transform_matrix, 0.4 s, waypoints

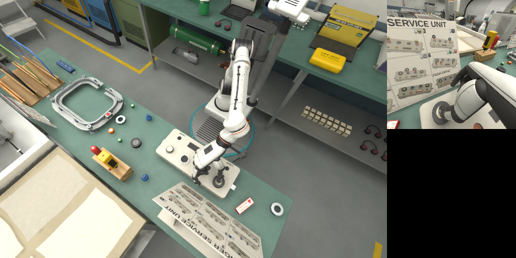R 688 232 86, 29 35 -89, 73 -69 -3, 46, tips 28 21 176, 22 113 178, 9 62 105, -14 57 94, -30 56 84. Base. Camera 902 295 926, -41 -28 -87, -58 81 1
matrix: 0.625 0.726 0.289 0.688 0.639 -0.687 0.345 0.232 0.449 -0.031 -0.893 0.086; gripper: 0.046; thumb: 0.028 0.021 0.176; index: 0.022 0.113 0.178; middle: 0.009 0.062 0.105; ring: -0.014 0.057 0.094; little: -0.030 0.056 0.084
base: 0.000 0.000 0.000

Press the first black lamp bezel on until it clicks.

matrix: 0.629 0.718 0.298 0.690 0.650 -0.696 0.305 0.233 0.426 0.002 -0.905 0.074; gripper: 0.050; thumb: 0.014 0.017 0.177; index: 0.021 0.115 0.178
